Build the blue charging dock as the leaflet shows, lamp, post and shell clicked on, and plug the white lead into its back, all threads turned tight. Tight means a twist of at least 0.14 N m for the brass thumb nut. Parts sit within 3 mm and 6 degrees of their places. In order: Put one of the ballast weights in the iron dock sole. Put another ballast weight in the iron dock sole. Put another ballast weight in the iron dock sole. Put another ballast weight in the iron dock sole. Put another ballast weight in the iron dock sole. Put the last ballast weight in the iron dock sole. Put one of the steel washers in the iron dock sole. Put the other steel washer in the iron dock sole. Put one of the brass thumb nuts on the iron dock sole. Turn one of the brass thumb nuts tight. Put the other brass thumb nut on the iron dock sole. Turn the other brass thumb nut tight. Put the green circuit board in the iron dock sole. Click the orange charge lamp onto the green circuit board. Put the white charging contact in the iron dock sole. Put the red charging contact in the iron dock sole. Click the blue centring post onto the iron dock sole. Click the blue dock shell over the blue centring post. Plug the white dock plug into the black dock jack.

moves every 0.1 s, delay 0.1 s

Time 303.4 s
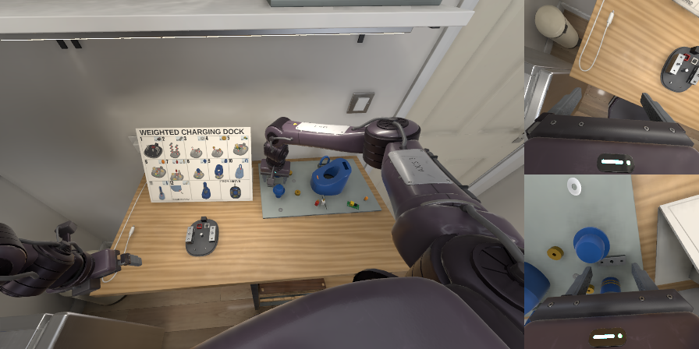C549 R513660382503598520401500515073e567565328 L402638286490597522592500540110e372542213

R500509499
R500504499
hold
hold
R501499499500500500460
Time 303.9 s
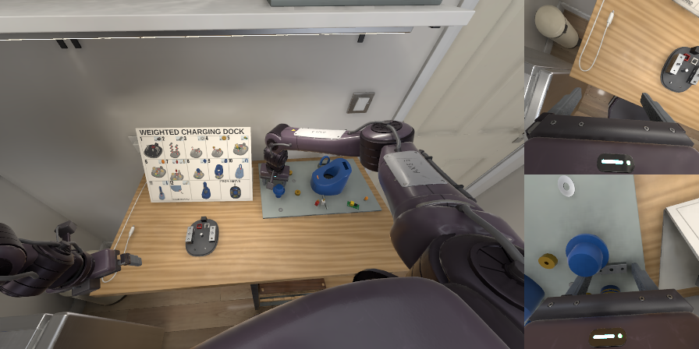C549 R513665382503598520401500515073e566566328 L402638286490597522592500540110e372542213

R501499499500500500460
R501499499500500500460
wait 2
R501499499500500500460
R501499499500500500490
R500499499500500500490
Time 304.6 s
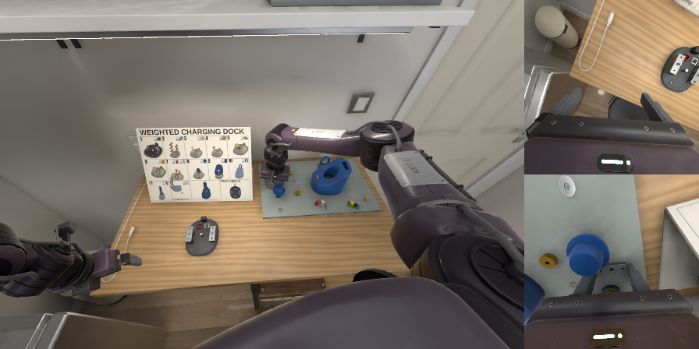C549 R513665382503598519401500515056e566566328 L402638286490597522592500540110e372542213

R500499499500500500490
hold
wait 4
R501494499
R501488498
R498477496500496500500
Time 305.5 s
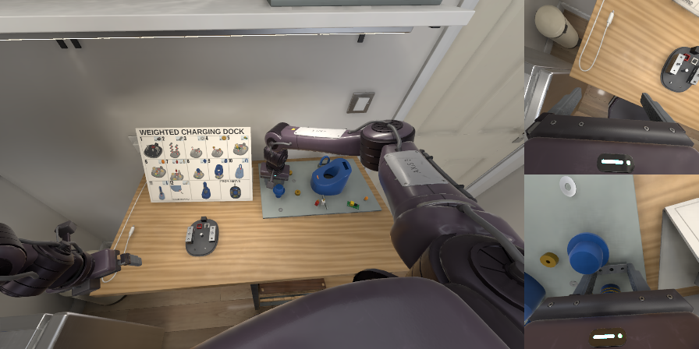C549 R513664382503598519401500515056e566566328 L402638286490597522592500540110e372542213

R495468493500491500500
R494470489500487500500
R492478487500484500500
R491484486500483500500
R489488486500482500500e500490501
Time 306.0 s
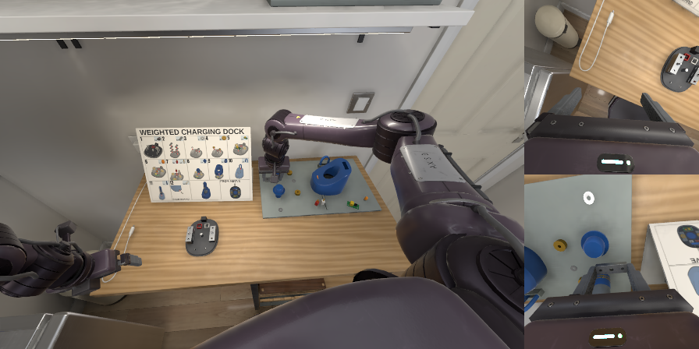C549 R509650378498598520400500493056e571560328 L402638286490597523592500540110e372542213

R488491485500482500500e499492501
R486493483500482500500
R485495480500483500500
R483497479500483500500
R480499478500482500500
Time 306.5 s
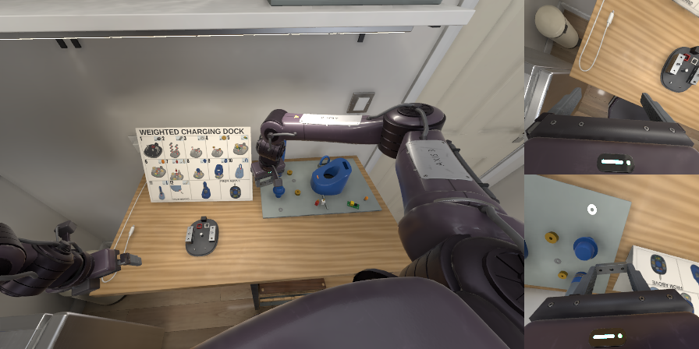C549 R501646368492598518409500459056e572556328 L402637286490597522592500540110e372542213

R479501476500482500500
R478502475500483500500
R476503474500483500500e484500504
R474501473500482500500e483500504
R473499473500482500500e481500504
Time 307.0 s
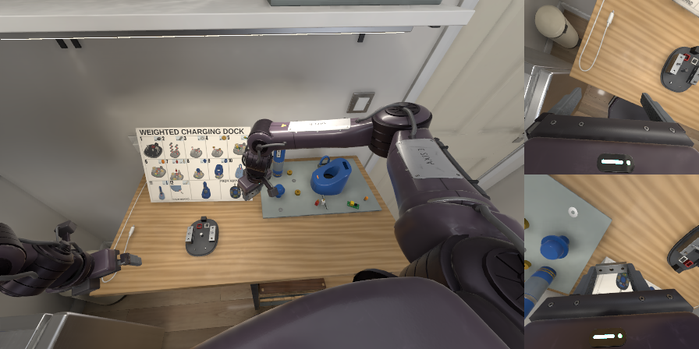C549 R488648355487598515428501431056e567557329 L402638286490597522592500540110e372542213

R472498473499482500500e478499504
R471497473500483500500e477498504
R472496474500483500500 Le500499502
R474497475500482500500
R475498478500482501500
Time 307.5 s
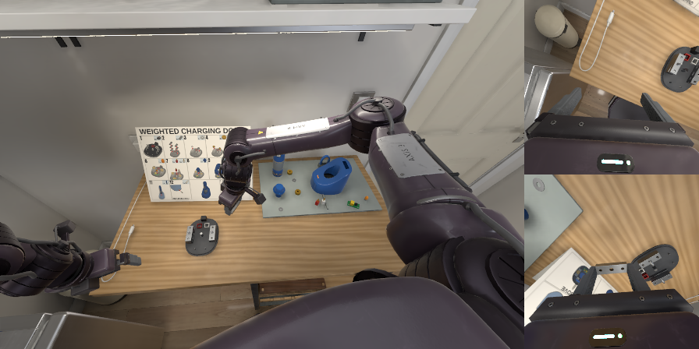C549 R472646341483598509455501411056e556555331 L402637287490597523592500540110e372542213

R478501478500483501500
R480500480500483500500
R482501481500482500500
R483504481500482500500
R484507482500483500500
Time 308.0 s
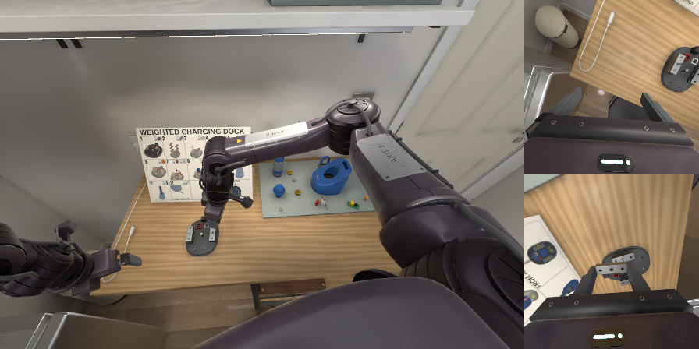C549 R460647330480598503488501401056e545556331 L402638286490597522592500540110e372542213

R487510486500487500500
R491513490500491501500
R496511495500495501500
R501507498
R502503499
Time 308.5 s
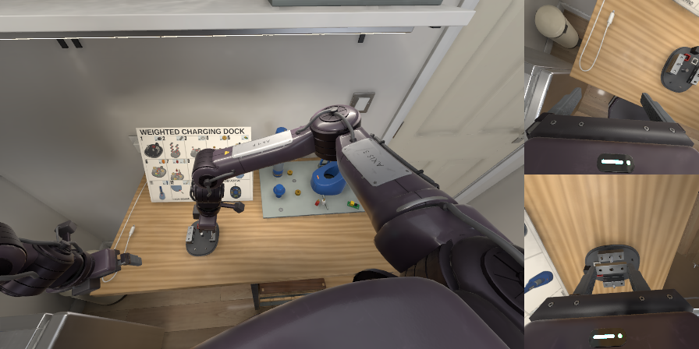C549 R454653324480598499507500400056e538559330 L402638287490597522592500540110e372542213

hold
hold
hold
R502501500
R502503500500501499500
R502505500
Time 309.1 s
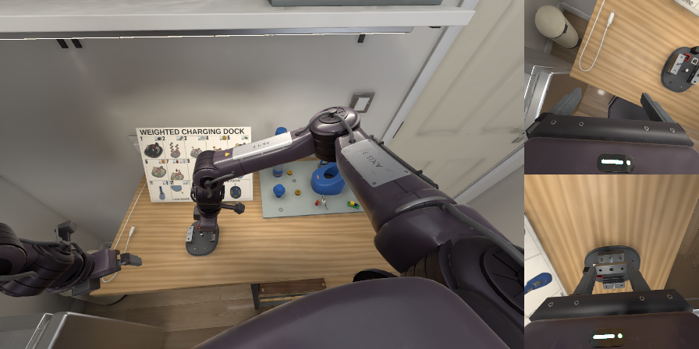C549 R455655325480598499507500400056e538559330 L402638287491597523592500540110e372542213

R502505499500500500500
R502504499
hold
hold
R501502500
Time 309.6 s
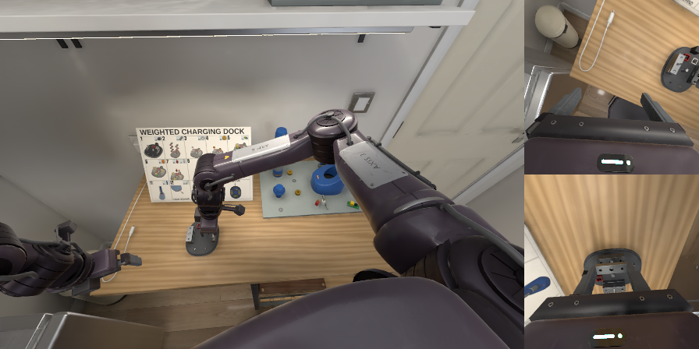C549 R455657324481598499507500400056e537561330 L402638287490597522592500540110e372542213

R501504500
R501506499
R501507499
R501506499
R501503499
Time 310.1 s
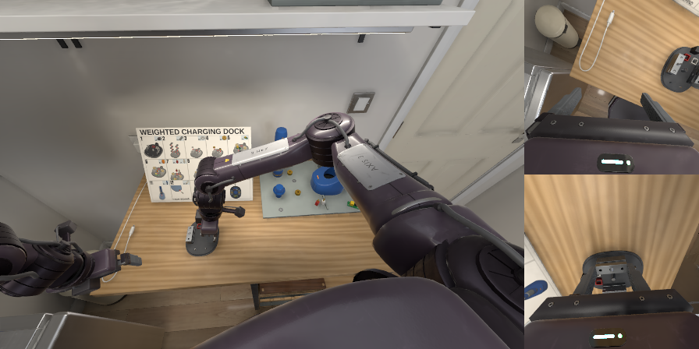C549 R455660325481598499507500400056e536563330 L402638287490597522592500540110e372542213

R501501499
hold
hold
R501499500500500500510
R501499500500500500508
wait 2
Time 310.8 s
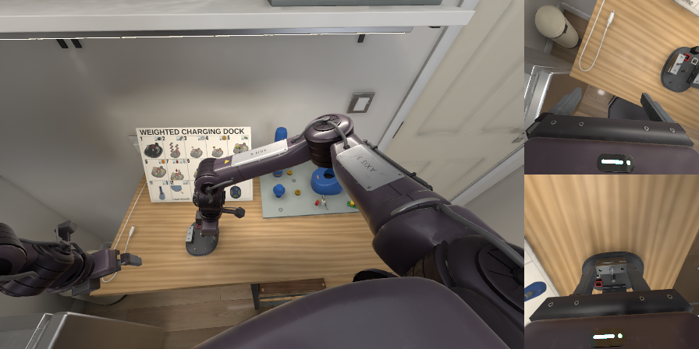C549 R454661325481598499507500400056e536563329 L402638287490597523592500540110e372542213

hold
R502500499
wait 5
R502499500
hold
hold
hold
R502489499
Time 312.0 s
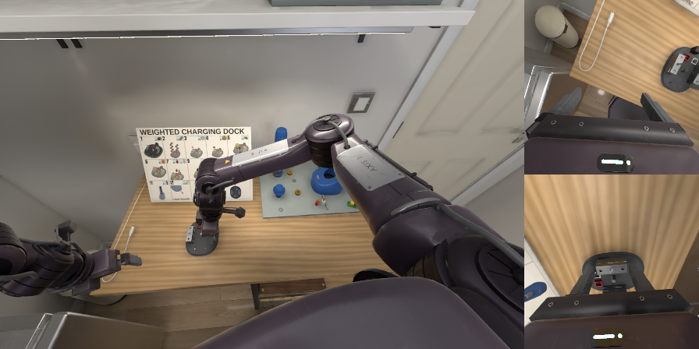C549 R455661325481598499507500400064e536563329 L402638287490597522592500540110e372542213

R503479500500500500490e503487502
R512473504e512484504
R525473508500500499474e522484504
R538480513500501498500e530485503 Le500497502
R547488518500501497483
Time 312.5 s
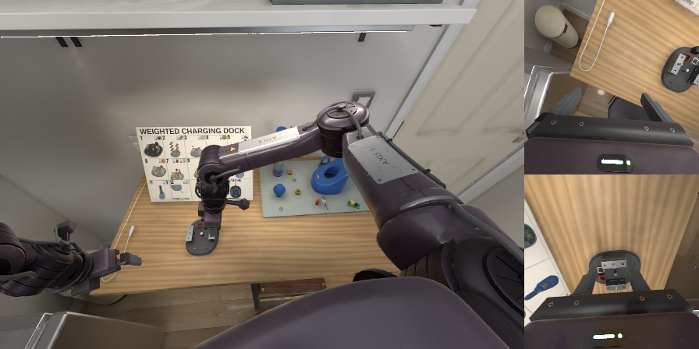C549 R460651327482598499507500400048e543557331 L402638287491597522592500540110e373542213

R551496519500500495500
R551498520500500495500
R551502519500500494500
R551503519500499494500e526493495
R551505519500499494500
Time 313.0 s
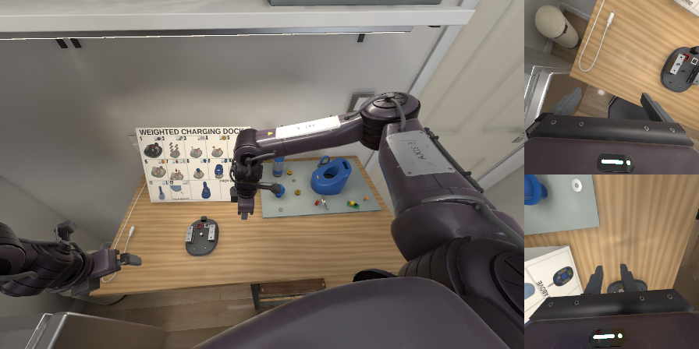C549 R487648337490600500506500400031e562552330 L402637287490597523592500540110e372541213

R550508520501500495500
R549513520501500496500
R546516519500500496500
R534519514
R520520508501500499500
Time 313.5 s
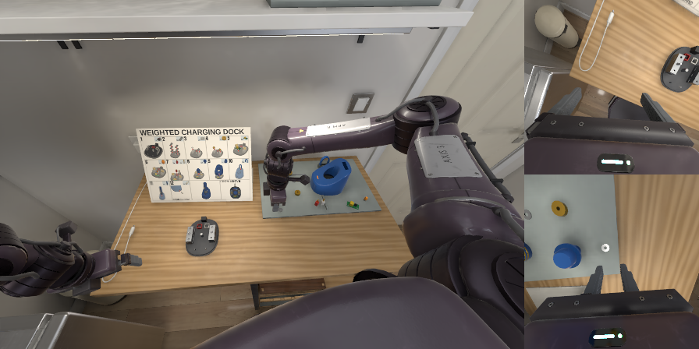C549 R513654349499600500507500400031e577552326 L402638287490597522592500540110e372542213

R509515503501500499500e496503502
R503508500
R500502499
R500500499
hold
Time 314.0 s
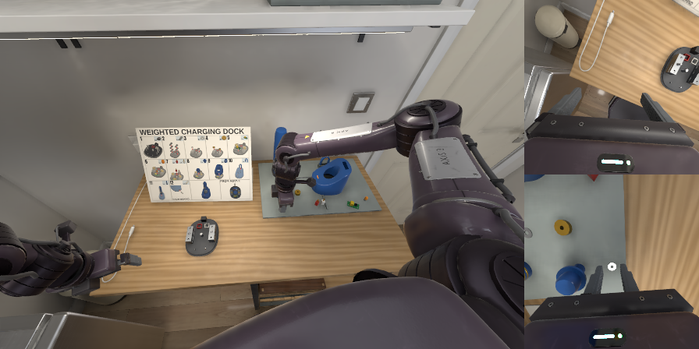C549 R519661351500600500507500400031e578554326 L402638287490597522592500540110e372541213

hold
hold
hold
R499499499
hold
hold
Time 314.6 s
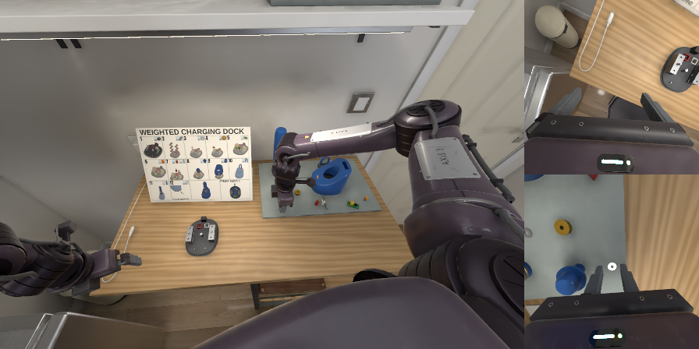C549 R519661351500600500507500400031e577554326 L402638287490597522592500540110e372541213

hold
R500506498500499500500
R499513498
R500513499
R500508499
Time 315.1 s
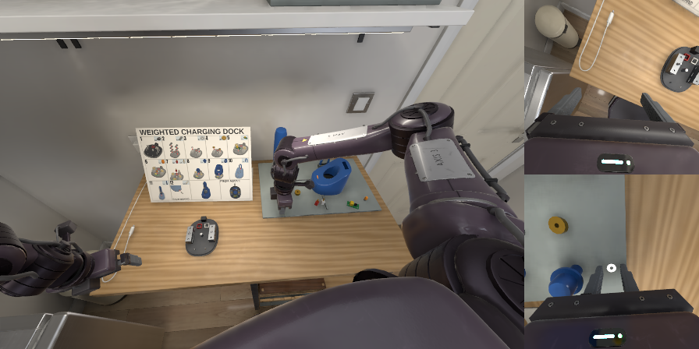C549 R518665351500600500508500400031e576555326 L402638287490597522592500540110e372541213

R501504499
hold
hold
R501501499500500500481
hold
hold
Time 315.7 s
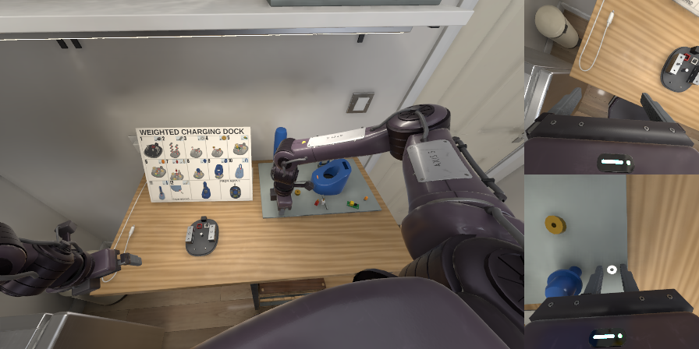C549 R518666351500600500507500400031e576556327 L402638287490597523592500540110e372541213

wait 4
R501501499500500500495
hold
hold
R501497499
R500490498
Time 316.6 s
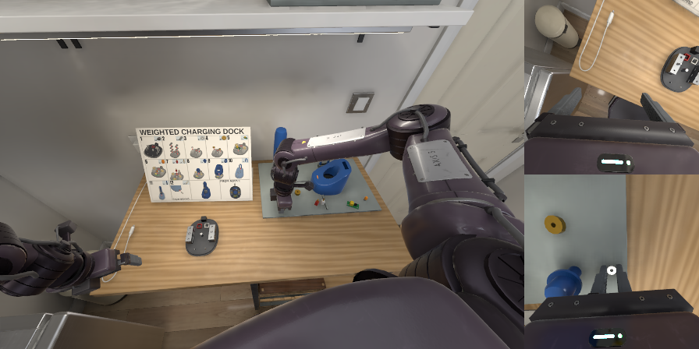C549 R518666351500600500507500400016e576556327 L402638287490597522592500540110e372541213

R491480496
R480474492
R467477487
R458483484e467495511
R454488483e461497510
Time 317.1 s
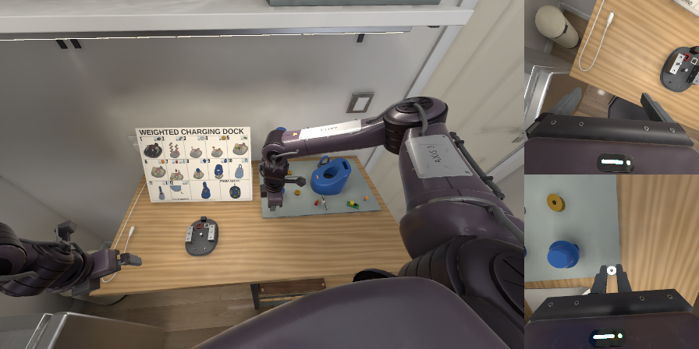C549 R507656347500600500507500400016e572553328 L402637287490597523592500540110e371541213

R453491483e459500508
R454495482e457503506
R453496482e455503503
R454494483
R454491483
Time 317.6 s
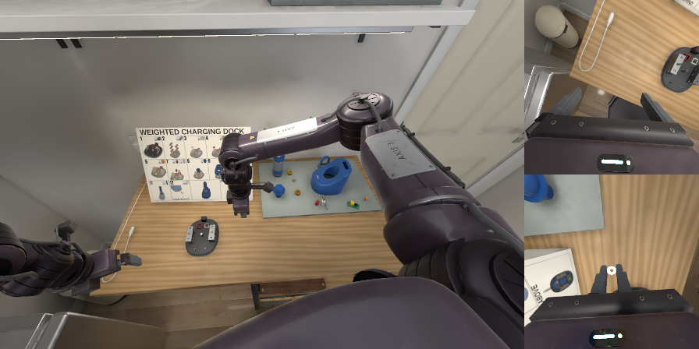C549 R480652337501600500508500400016e550553331 L402638286490597522592500540110e372541213

R455489483e455494494
R455489484e453490490
R454492484e452494486
R454497483
R455502485
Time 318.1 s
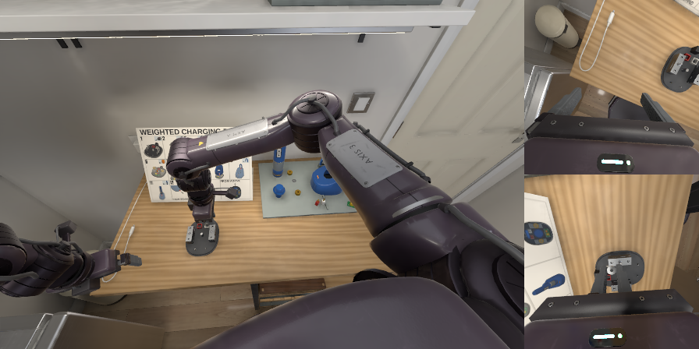C549 R454647329501600500508500400016e525550327 L402638286490597522592500540110e372541213

R458508485
R468514489
R481516493
R493513497
R500507499
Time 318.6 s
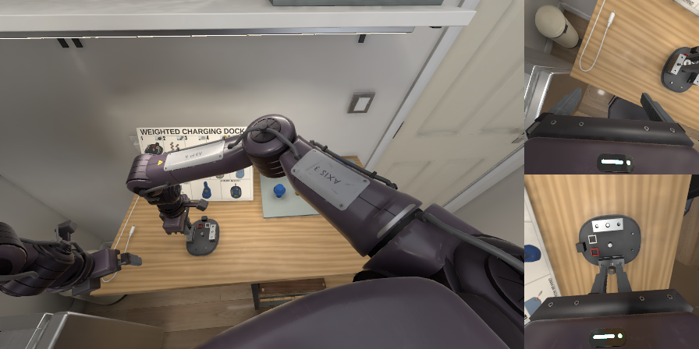C549 R436654323501600500507500400016e506556317 L402638287491597523592500540110e373541214

R502503500
hold
hold
hold
hold
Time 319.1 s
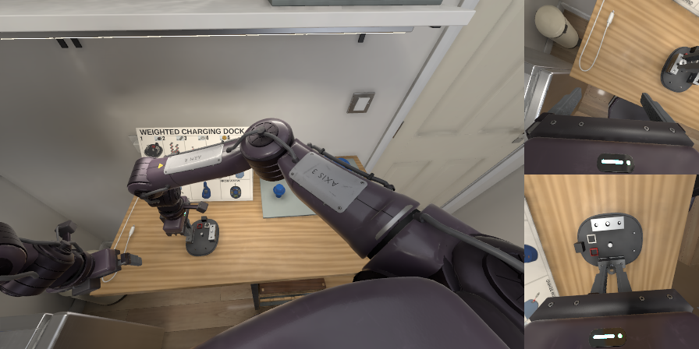C549 R436655323500600500508500400016e505558316 L402638287490597522592500540110e372541213

hold
R503499499
hold
R503499500
hold
R502499499
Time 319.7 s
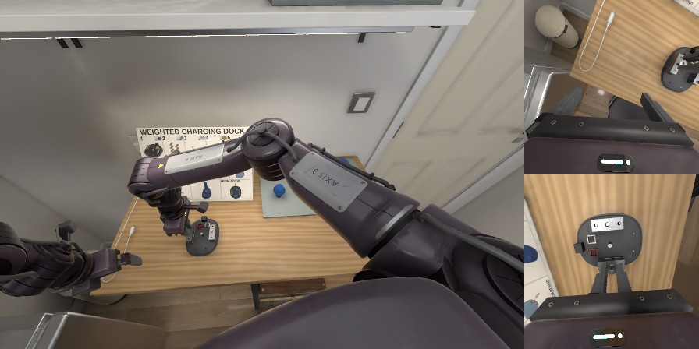C549 R436655323500600500508500400016e505558316 L402638287490597523592500540110e372541213

hold
R502501499
R502503499
hold
R502501499
hold
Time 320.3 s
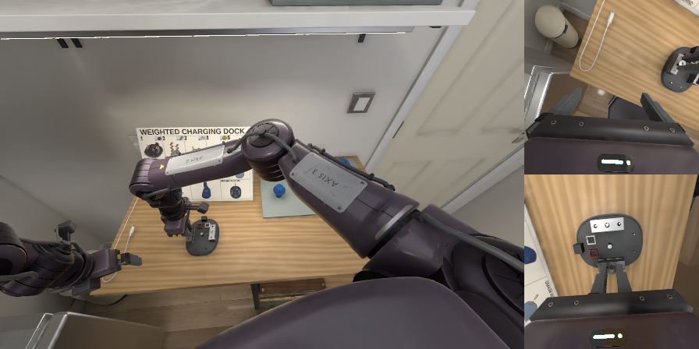C549 R437656323500600500508500400016e505558316 L402638287490597523592500540110e373541213

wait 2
R502499500
hold
R502501500
R502503499
R502504499
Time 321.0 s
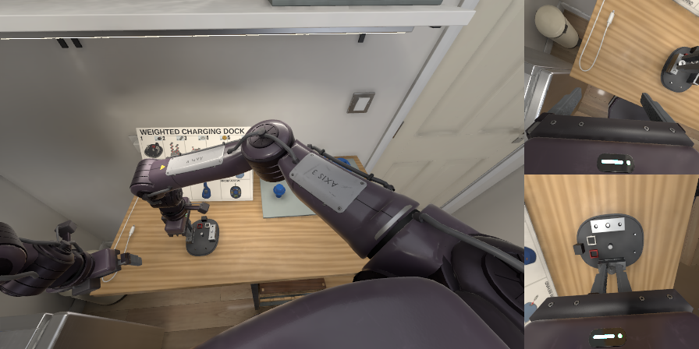C549 R437657323500600500508500400016e505559316 L402638287490597523592500540110e372541213

R502505499
R501505499
R501504499
R502502499
hold
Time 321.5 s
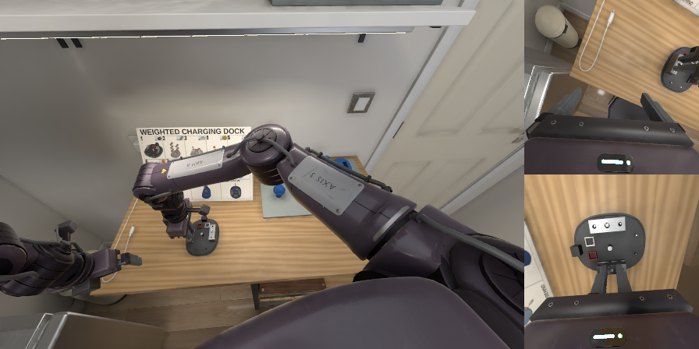C549 R437660323500600500508500400016e504561315 L402638287490597522592500540110e373541213

hold
R502500499500500500510
R502500500500500500508
hold
hold
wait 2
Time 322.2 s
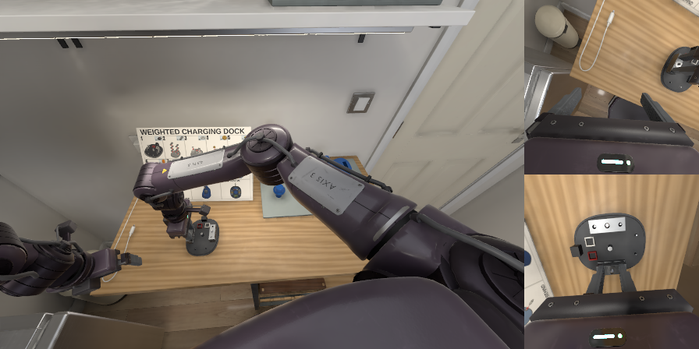C549 R437660323500600500508500400026e504561316 L402638287490597523592500540110e372541214

hold
hold
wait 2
R502492499
R503484500
R512477505500501501500e513483510
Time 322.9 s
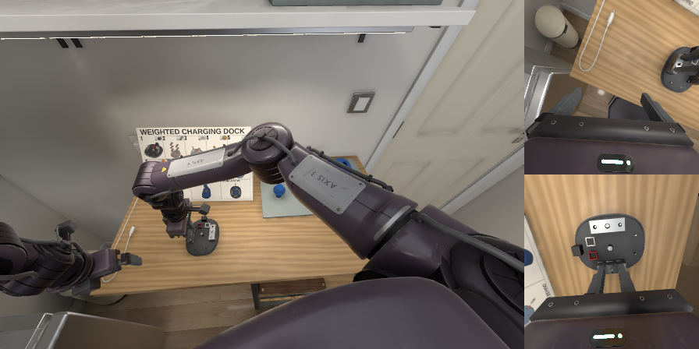C549 R437658323500600500508500400024e505560316 L402638287491597522592500540110e373541214

R524475510
R536479516500500501500
R544485520500500502500
R546489522499501503500
R546492522499501503500
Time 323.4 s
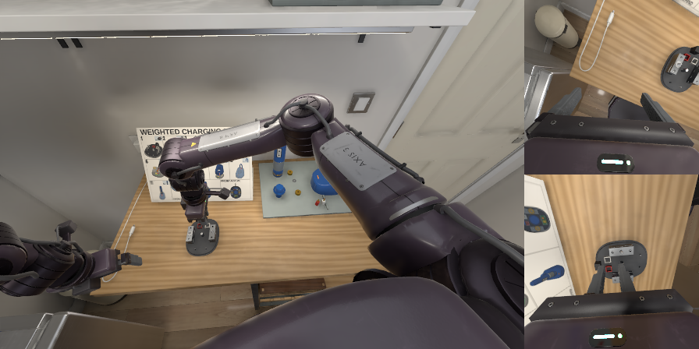C549 R453647332497600500506501400024e522552326 L402638287491597523592500540110e372541214

R546494522e546493511
R545495522500500502503e545492507
R545496522500500503500e544495503
R547497523500501503504e544496500
R547497523499501503500
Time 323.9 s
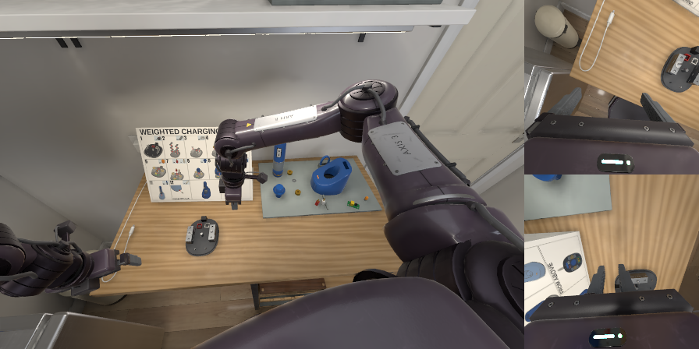C549 R478644344492600500506500400026e549547331 L402637286491597522592500540110e372541213

R546496523500500503500
R546497522500500502500
R546496523500500502500
R546497523e528497491
R545499524500500501503e524497491
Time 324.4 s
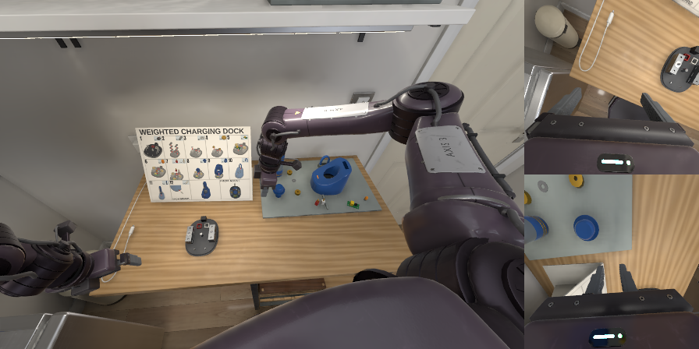C549 R503643358487599500505500400028e573547327 L402637286490597522592500540110e372542213

R543501527500499502500e519500492
R542505529500499502500
R537509532500500502500
R532515534500500502500
R527520535500499503500
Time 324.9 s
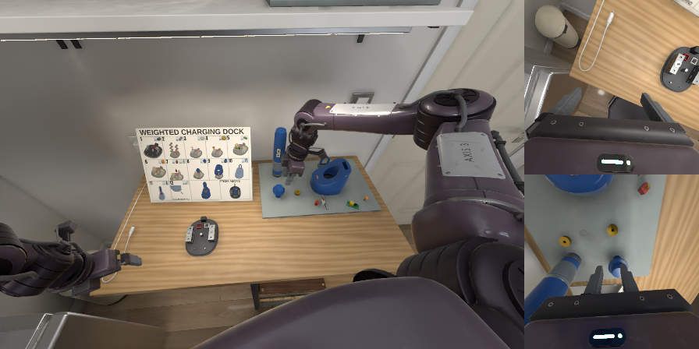C549 R525646374483599499506500400031e583548323 L402638287490597523592500540110e371542213

R522524534
R514525525501500501500
R508522515501500501500
R504515505
R501508500
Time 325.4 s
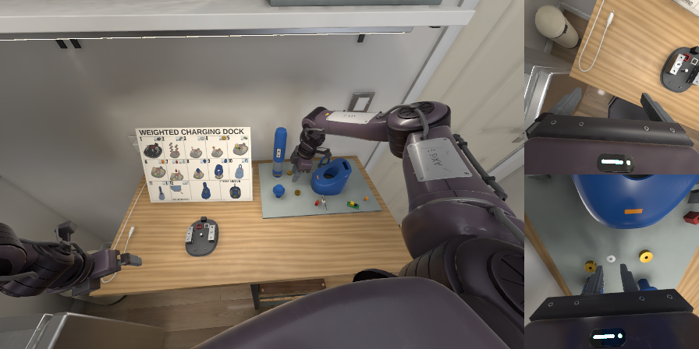C549 R535659388480598498507500400031e575555326 L402638286490597522592500540110e372541213

hold
hold
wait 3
R500499498
R499499498
R499499498
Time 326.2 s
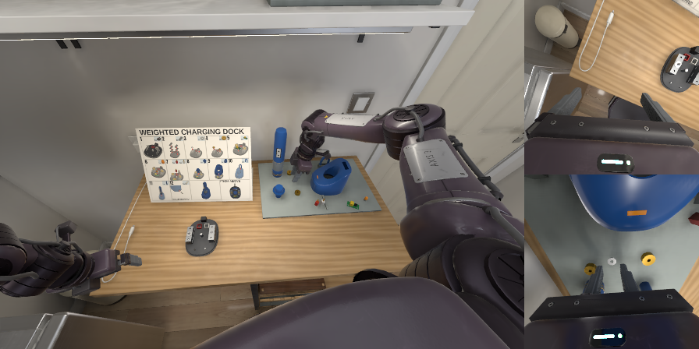C549 R534661388480598499507500400031e574557327 L402638286490597522592500540110e372541213

hold
hold
R500506498
R500512498
R500511499
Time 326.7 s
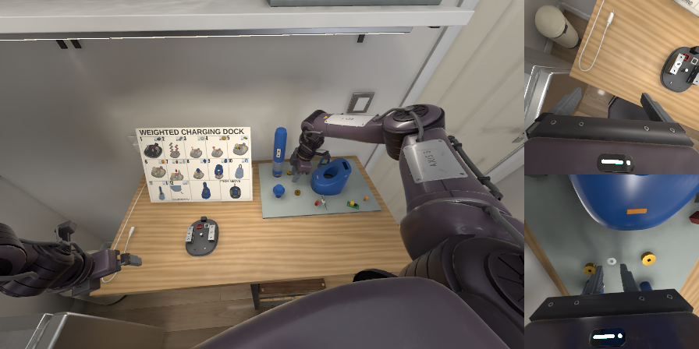C549 R534662388480598499507500400031e574557327 L402638286490597522592500540110e372542213

R499508499
hold
hold
R500501499500500500481
hold
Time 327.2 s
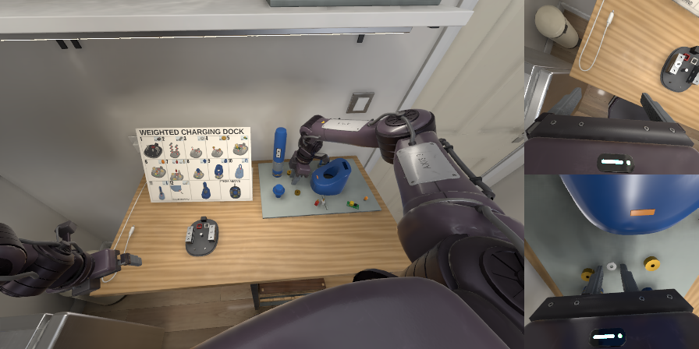C549 R534666389480598499507500400031e572560328 L402638287490597523592500540110e372542213

hold
hold
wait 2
R501501498500500500495
hold
hold
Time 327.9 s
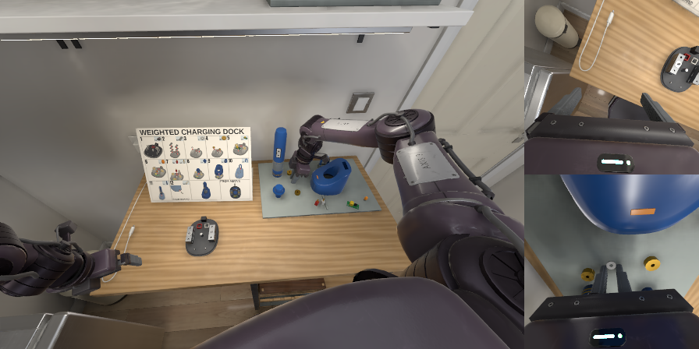C549 R534666389480598499507500400016e572560328 L402638287490597522592500540110e372542213

R501496499
R500489498
R498476494e507485499
R496466488e512477497
R491465476e518479493
R484470466
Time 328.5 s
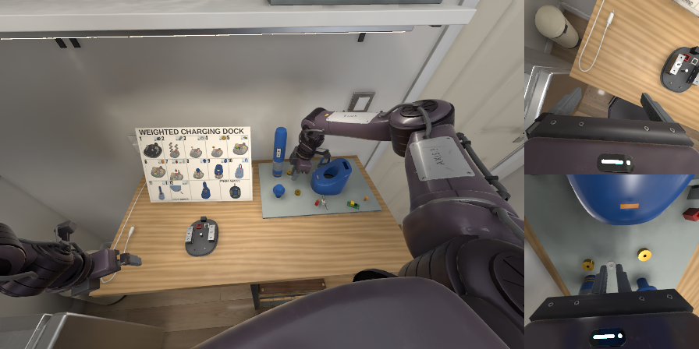C549 R533656386480598499507500400016e577553326 L402637286490597522592500540110e372541212

R476478463
R467486465
R461493468
R458496471
R457498472e480499509
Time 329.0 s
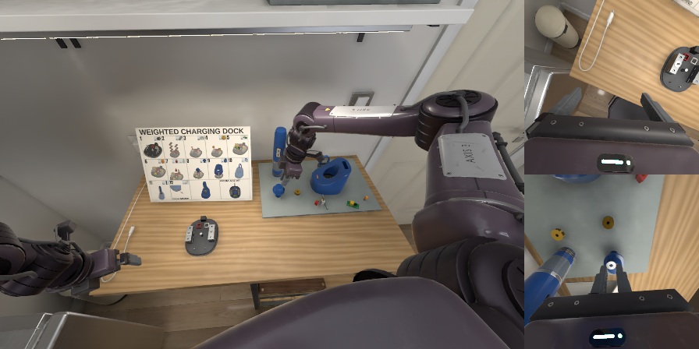C549 R518646368480598499507500400016e583548323 L402637287490597522592500540110e371541213

R457499472
R457499473
R457500473
R457500472
R459501471e468502508
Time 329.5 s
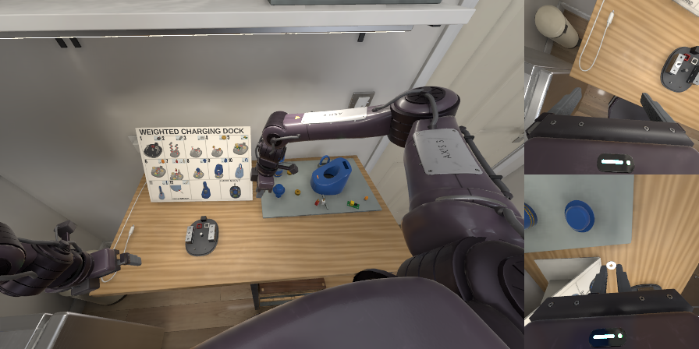C549 R494645354480598499507500400016e571549328 L402637287490597522592500540110e372541213

R460500470e467500507
R460500469
R461501469
R462501469
R462503469500499501500
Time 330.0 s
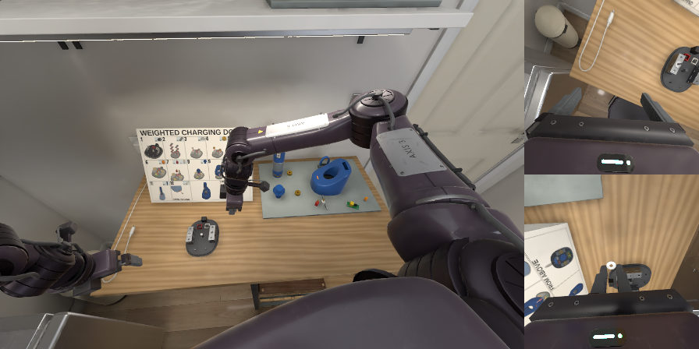C549 R471647337480598499507500400016e553552331 L402638286490597522592500540110e372542213

R464507471e461507498
R474514478
R486517487
R496514495
R501508499
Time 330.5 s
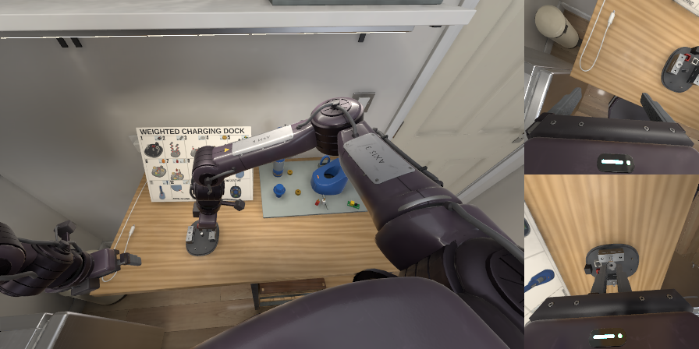C549 R454652324480598498508500400016e537556330 L402637287491597523592500540110e373541213

R502503500
hold
hold
R500501499
R499503500
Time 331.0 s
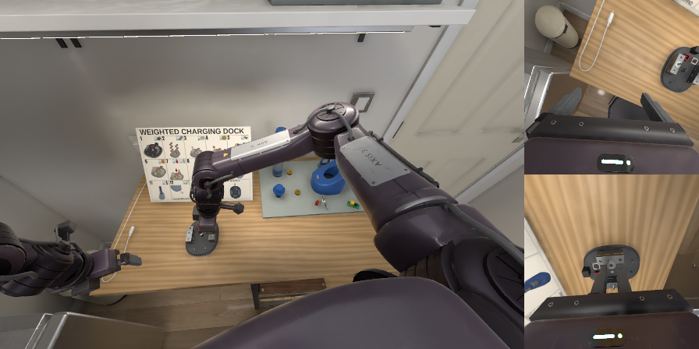C549 R454654324480598498508500400016e536557330 L402637287490597523592500540110e372541213

R500503500
hold
R502500499
hold
hold
hold
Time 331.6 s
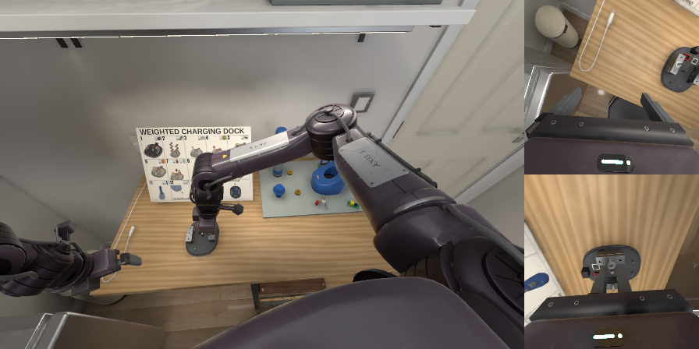C549 R453656324480598498508500400016e536558330 L402637287490597522592500540110e372541213

hold
hold
R502500500
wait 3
R502499500500501500500
hold
R502500499
R501503499
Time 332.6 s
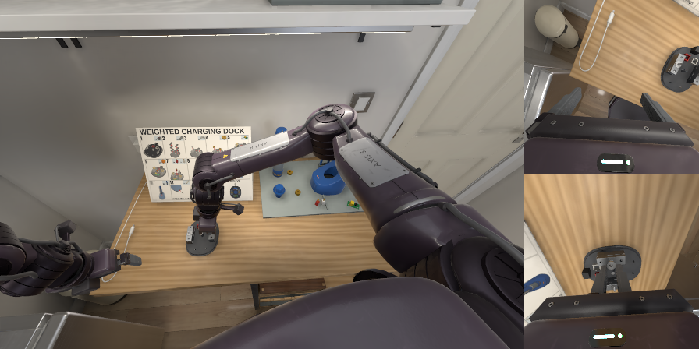C549 R454656324480598498507500400016e536558330 L402637287490597523592500540110e372541213

R501505499
R502505499
R502505500
R502504500
R502502499
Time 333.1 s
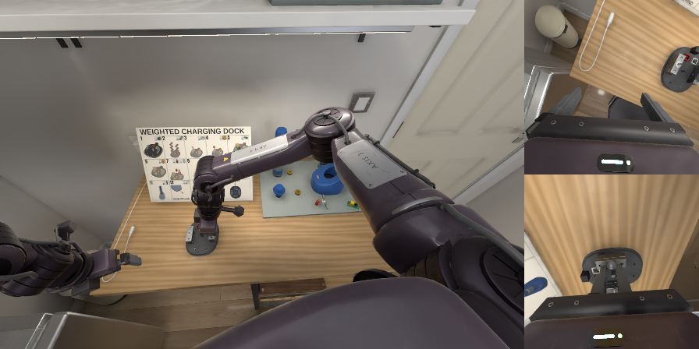C549 R454659324480598498507500400016e535560330 L402637287490597523592500540110e372541213

hold
hold
R501500500500500500510
R501500500500500500508
hold
R502500499
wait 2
